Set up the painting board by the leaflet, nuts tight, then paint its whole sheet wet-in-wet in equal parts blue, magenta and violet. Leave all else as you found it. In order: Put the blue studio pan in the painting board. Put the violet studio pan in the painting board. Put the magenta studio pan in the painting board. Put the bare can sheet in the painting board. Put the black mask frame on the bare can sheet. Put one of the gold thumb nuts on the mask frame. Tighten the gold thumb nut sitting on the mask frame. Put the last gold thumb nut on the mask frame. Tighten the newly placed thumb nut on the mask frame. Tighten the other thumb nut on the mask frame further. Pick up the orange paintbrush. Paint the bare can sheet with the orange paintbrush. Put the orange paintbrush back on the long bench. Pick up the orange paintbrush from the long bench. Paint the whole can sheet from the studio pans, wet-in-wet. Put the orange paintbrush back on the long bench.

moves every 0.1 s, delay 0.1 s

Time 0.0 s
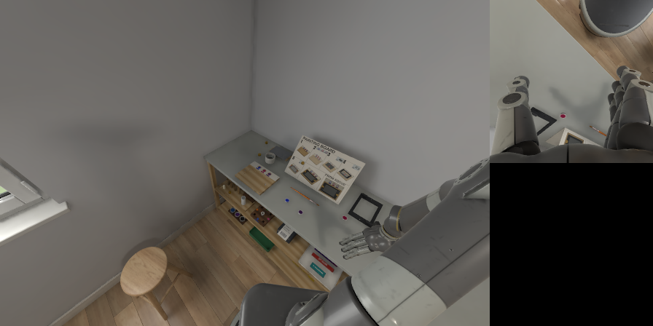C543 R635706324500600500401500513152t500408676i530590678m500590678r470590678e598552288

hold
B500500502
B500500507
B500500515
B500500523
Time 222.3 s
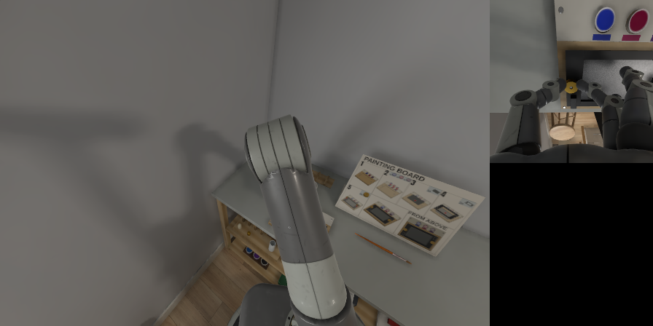C543 R546690369502600499577498436018t500478674i530595676m500519677r470595676e513548310

R497501497500497500500
R498500499500488500500m500499499
R499500500500479500500m500498499
R500500500500475500500t500501499m500497499
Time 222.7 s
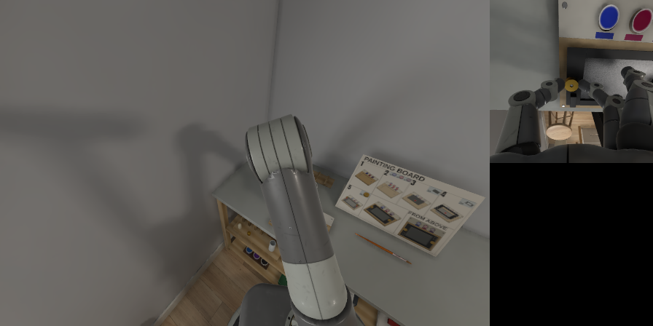C543 R546690368502600499581498442024t500476675i530597675m500523678r470597675e514548310

R500499500500475500500m500496499
R501499501500475500500
R500499500499475500500t500502499
R500500500499475500500m500497499
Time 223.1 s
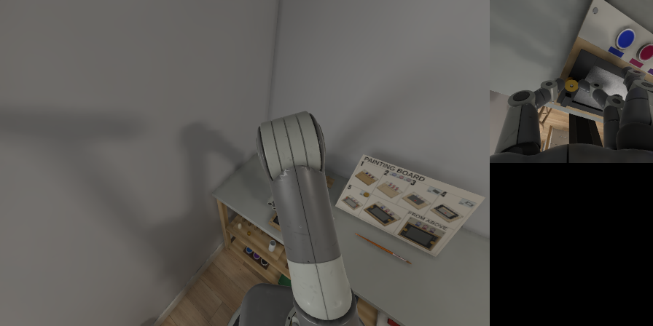C543 R546690369503600500597498477023t500476674i530597675m500522677r470597675e519546309

R500500500500477500500m500497499
R500499500500486501500t500502500
R500499500500495501500m500496499
R500500500
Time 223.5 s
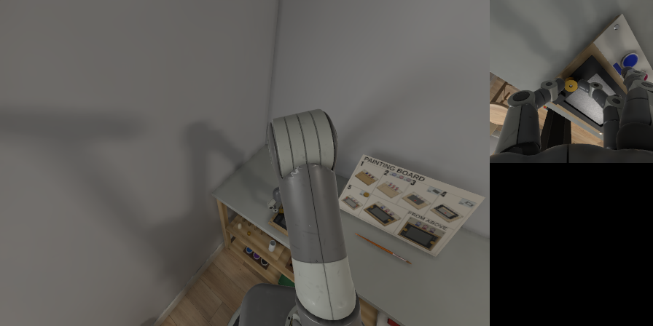C543 R545690369502600500600498508023t500476674i530597675m500522677r470597675e522545309

hold
Rt500500501i500527482r500527482
R501500500500501500500t500505499i500522487m500489497r500522487
R500501500t500507498i500508495m500486496r500508495
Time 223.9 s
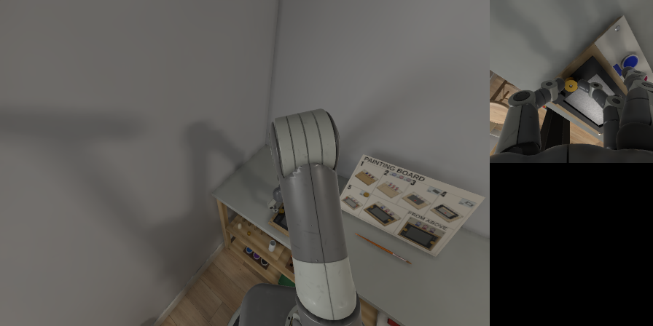C543 R545690369502600500600498509023t500475675i530610668m500521677r470610668e523545309

Ri500492505m500488496r500492505
R500501499500504500500t500509498i500492506m500487496r500492506
R500501499500522500500t500511497i500492505m500484494r500492505
R500501499500541500500t500513496i500492505m500481493r500492505
